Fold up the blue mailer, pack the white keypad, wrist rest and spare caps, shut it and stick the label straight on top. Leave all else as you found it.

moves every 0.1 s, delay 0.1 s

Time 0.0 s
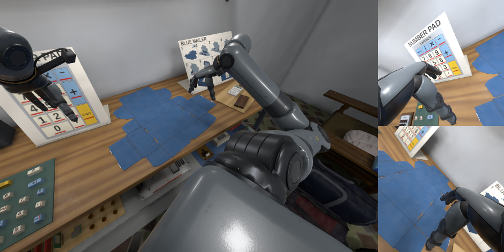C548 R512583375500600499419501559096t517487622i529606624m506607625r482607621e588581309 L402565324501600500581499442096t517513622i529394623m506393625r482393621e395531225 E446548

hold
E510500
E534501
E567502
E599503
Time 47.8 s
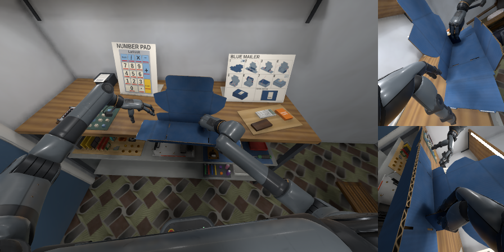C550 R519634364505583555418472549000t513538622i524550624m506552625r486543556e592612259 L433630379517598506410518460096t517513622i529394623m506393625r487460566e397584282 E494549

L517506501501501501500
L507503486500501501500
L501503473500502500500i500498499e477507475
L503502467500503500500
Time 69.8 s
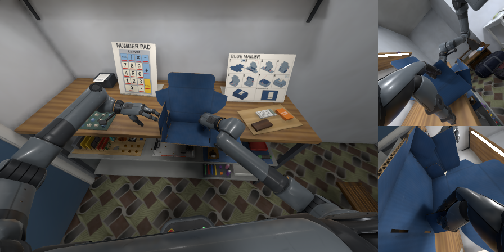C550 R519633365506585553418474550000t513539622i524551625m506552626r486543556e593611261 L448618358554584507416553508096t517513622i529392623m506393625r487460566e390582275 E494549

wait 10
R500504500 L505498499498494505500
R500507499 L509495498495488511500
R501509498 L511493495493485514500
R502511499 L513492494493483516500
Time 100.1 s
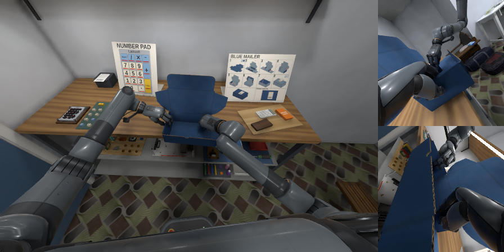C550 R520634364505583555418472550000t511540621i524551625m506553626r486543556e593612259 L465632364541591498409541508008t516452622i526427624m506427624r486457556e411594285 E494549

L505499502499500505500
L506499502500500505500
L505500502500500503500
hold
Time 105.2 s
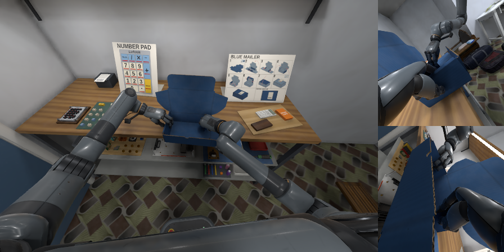C549 R520635364505583555418472550000t511540621i524551625m506553626r486543556e593612259 L465635365536593498407536507012t517451622i526423625m506423625r487459555e412594286 E494549

L501505501
Li500503500
hold
hold
L501509502
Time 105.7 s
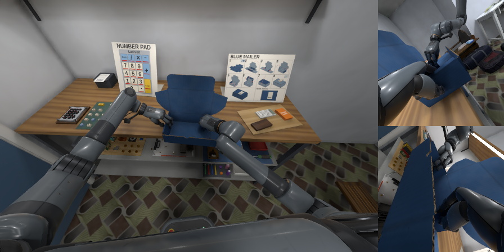C550 R520635364505583555418472550000t511540621i524551624m506553626r486543556e593612259 L464635365535594498407535508012t517451622i526422625m506422625r487459555e411594286 E494549

L501512502
L500517501t500499500
L500521501498501502500
L500522501i500505500
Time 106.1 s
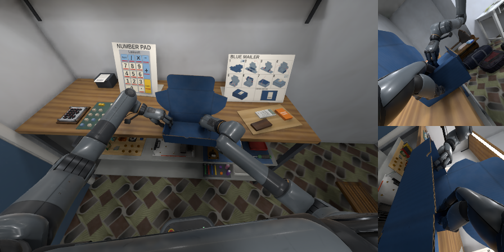C549 R520635364505583555418472550000t510540621i524551624m506553626r486543556e592612260 L464636366536593499407536508013t517451622i527420625m506422625r487459555e412594286 E494549

L500522501
L500522501
hold
hold
L498524501
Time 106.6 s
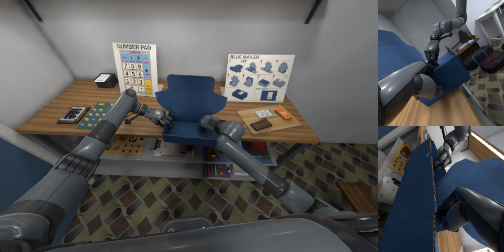C549 R520635365505583555418472550000t510540621i524551624m506553626r486543556e592612260 L464637366536593498407536508014t517452622i527419625m506423625r487459555e412594287 E494549

L497527501
hold
L497526501
hold
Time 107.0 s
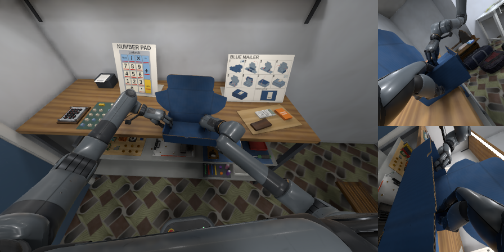C549 R520635365505583555418472550000t510540621i524551624m506553626r486543556e592612260 L464637366536593498407536508015t517452622i527417624m506424624r487459555e412594288 E494549

hold
L499521501
L500517501
L501511501
L502505501
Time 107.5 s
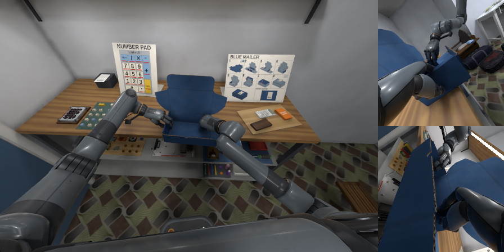C549 R520635365505583555418472550000t510540621i524551624m506553626r486543556e592612260 L464637366536593498407536507015t517452622i527417624m506424624r487459555e412594287 E494549

L504499501
L505493501
L506488501i500504500
L506485501
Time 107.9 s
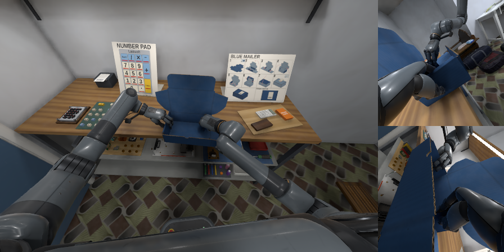C550 R520634364505583555418472550000t511540621i524551625m506552626r486543556e593612259 L465635364534594496406534506014t517453623i526421625m506423625r487459554e412594285 E494549

L505489501t501496498
L505493501i500503500m500504499
hold
L506497502t501497499
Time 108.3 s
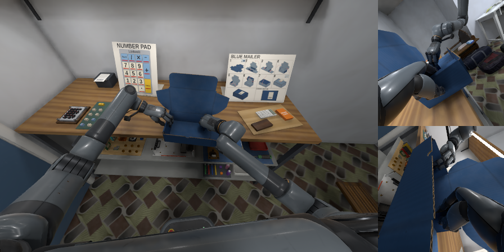C550 R520634364505583555418472550000t511540621i524552625m506552626r486543556e593612258 L465632364534594496406534507012t517453622i526424625m506424625r487459555e412594285 E494549

hold
hold
L501501502500500500500
hold
Lr500499503
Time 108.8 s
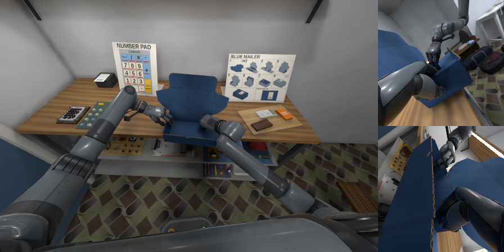C550 R520634364505583555418472550000t511540621i524552625m506552626r486543556e593612259 L465632364534594496406535506012t517453622i526424625m506424625r487459555e411594285 E494549

hold
hold
L501501502500500500500m500505499
hold
hold
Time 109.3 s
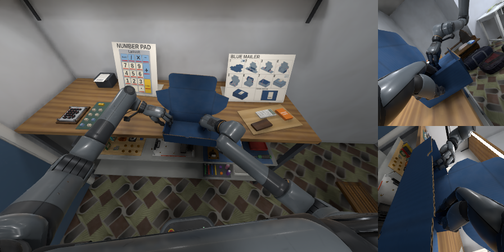C550 R520634364505583555418472550000t511540621i524552625m506552626r486543556e593612259 L465632364535594497406535505012t517452622i526424625m506424625r487459556e411594285 E494549

hold
L500501502500500500500
hold
hold
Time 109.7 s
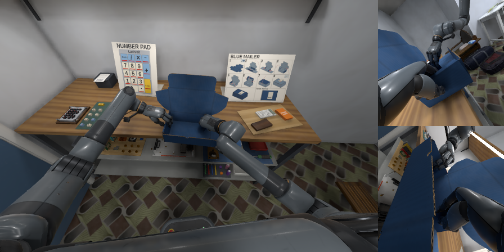C550 R520635364505583555418472550000t511540621i524552625m506552626r486543556e593612259 L464633364535594497407535504011t517452622i526424625m506423625r487459556e411594285 E494549

L501500502
Lt500499500m500505499r500499501
L504497501501502503500i500501500m500502500r500500501
L507494501503503506500t500501500i500499500m500499500r500501500
L508495500505502508500t500501500m500499500r500500501
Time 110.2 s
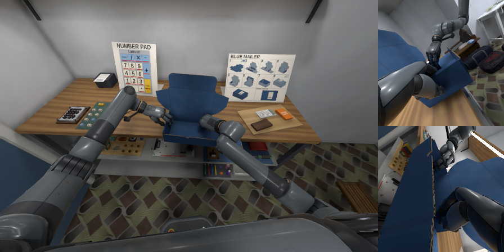C550 R520634364505583555418472550000t511540621i524552625m506552626r486543556e593612259 L465632364533594497406533506012t517452622i526424625m506423625r487459555e411594285 E494549

L507498500505501509500t500502500i500498500m500498500r500499501
R502514500 L503501500504501510500i500498500
R502514500 L503502501504500509500
L503502501504500509500t501497498
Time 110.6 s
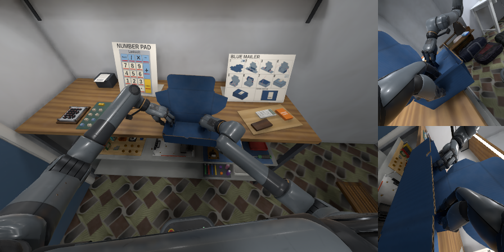C550 R520635364505584555418472550000t511540621i524551625m506553626r486543556e593612259 L466631364520598504402520509020t516458624i526421625m506421625r487459556e409594285 E494549

L502502501505500509500t501496498r500500501
L501502501505499509500t501495498
L501502501504499509500t501494498
R501514501 L501502501503499508500t501494498
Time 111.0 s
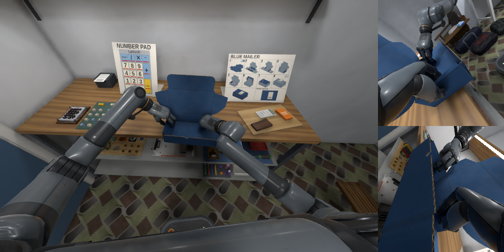C550 R520635364505584555418472550000t511540621i524551624m506553626r486543556e593612259 L466631364507599512401506509020t517458623i527421625m506421625r487459557e407593284 E494549

L501501501503500506500
L501502501502500504500t501494498i500501500
Lt501494497m500500499
hold
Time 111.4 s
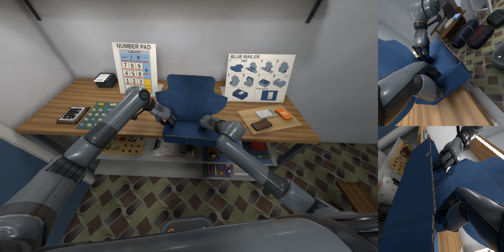C550 R520635364505584555418472550000t511540621i524551625m506553626r486543556e593612259 L466631364499599515400498509019t517457623i527420625m506420625r487459557e407593283 E494549

Lt501494498
Lt500504501m500505500r500501510
Lt500506502
Lt500504501m500501500
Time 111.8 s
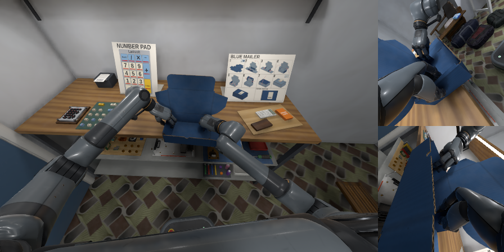C550 R520635364505584555418472550000t511540621i524551625m506553626r486543556e593612259 L466631364500599515400498509020t517458623i526421625m506422625r487460562e407593283 E494549

Lt501493497i500505499m500503498r500500501
Lt502481492i499510498m500509497r500500497
Lt504473487i499515497m500514496
Lt504476488r500500497
